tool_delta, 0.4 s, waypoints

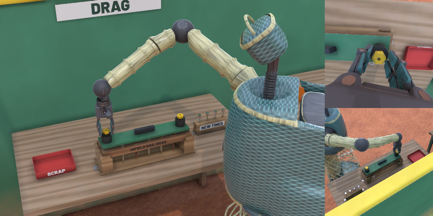R -283 1137 1719, 1 100 0, -99 1 -13, 44. Camera 2116, 0 51 86, 100 0 0

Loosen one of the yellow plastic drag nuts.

R500500499500500544462
